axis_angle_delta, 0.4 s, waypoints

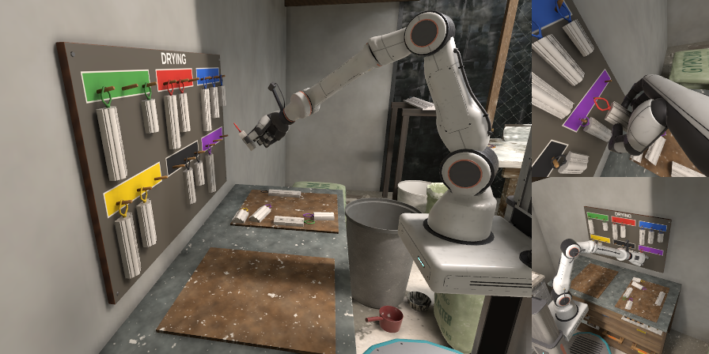R 708 -372 1104, 79 16 -59, 9 -98 -15, 25, tips 23 34 154, 24 98 156, 9 64 89, -15 60 80, -31 59 72. Base. Camera 506 857 1382, 9 -94 -32, -100 -9 -1

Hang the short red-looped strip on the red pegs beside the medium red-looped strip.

position: 4.4 8.6 11.4; rotation: -0.15 -0.97 -0.17 23.7; gripper: 1.0; thumb: 0.1 0.9 -0.3; index: 0.2 -0.8 -0.3; middle: 0.0 0.0 0.0; ring: 0.0 0.0 0.0; little: 0.1 0.0 0.0
base: 0.0 0.0 0.0
